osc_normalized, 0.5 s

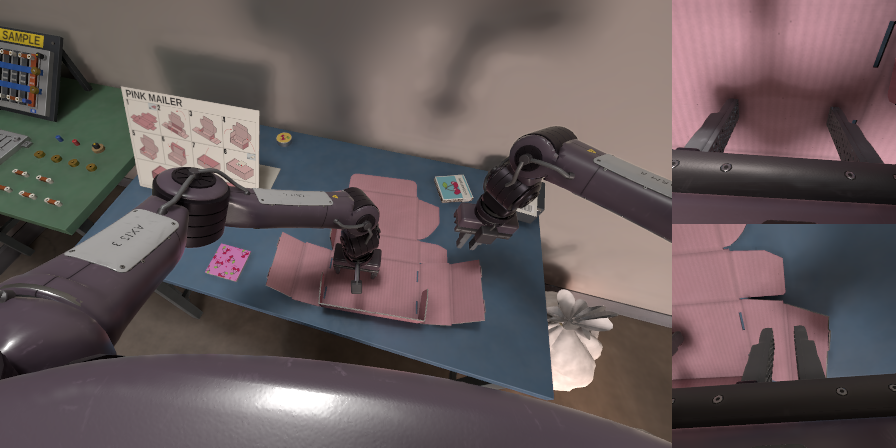R 496 -257 927, 0 2 -100, -5 -100 -2, 19. L 451 -6 795, 7 0 -100, 4 100 0, 84. Base. Head 7 57. Camera 122 5 1543, 54 7 -84, 12 -99 0

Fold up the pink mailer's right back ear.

[0.168, -0.071, -0.627, -0.031, 0.007, 0.000, 1.00, 0.000, 0.000, 0.000, 0.000, 0.000, 0.000, -0.53, 0.000, 0.000, 0.000, 0.000, 0.000]
